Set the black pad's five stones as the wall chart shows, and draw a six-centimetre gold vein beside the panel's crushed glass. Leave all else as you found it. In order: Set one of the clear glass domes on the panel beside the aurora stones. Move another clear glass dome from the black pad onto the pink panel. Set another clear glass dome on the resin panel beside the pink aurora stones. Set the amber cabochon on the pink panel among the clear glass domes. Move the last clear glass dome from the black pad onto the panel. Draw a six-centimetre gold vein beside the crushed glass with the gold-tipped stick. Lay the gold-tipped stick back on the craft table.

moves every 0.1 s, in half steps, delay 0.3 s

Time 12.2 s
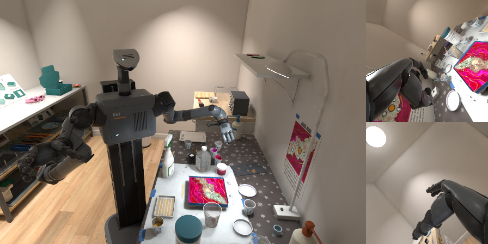C524 R418582366572493431432474432096t517487622i529606623m506607625r482607621e351658450 L572661521536584459512539591012t517474608i526434609m506456575r487460567e481648596

L548576533525492506500
L545568530524492518500
L542560527524492526500
L538552526521494529500
L536548525518494530500
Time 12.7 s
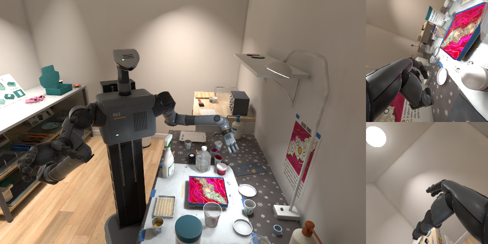C524 R418582366572493431432474432096t517487622i529606623m506607625r482607621e351658450 L586683530547585476512520597012t517474608i526434609m506456575r487460567e486651593

L535544523516494532500
L534542520514496531500
L530544519512498531500
L525544516510498530500
L516540511506498521500
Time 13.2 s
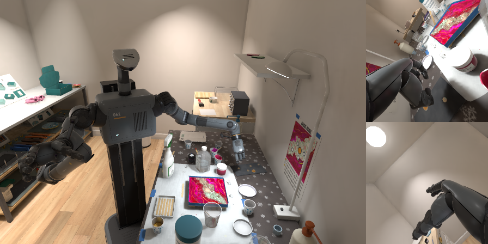C524 R418582366572493431432474432096t517487622i529606623m506607625r482607621e351658450 L596698537522597495503505600012t517474608i526434609m506456575r487460567e505647590

L508534507
L501520502
L499506502500500500500
L500500500
hold
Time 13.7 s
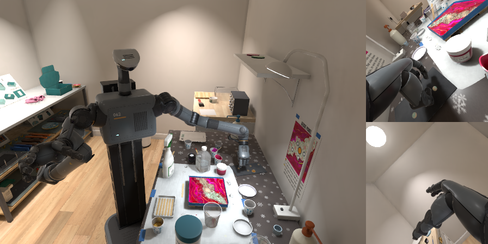C524 R418582366572493431432474432096t517487622i529606623m506607625r482607621e351658450 L601710541500600502502498600012t517474608i526434609m506456575r487460567e519645581

hold
L500504500
L500508500
L500508500
L501508498
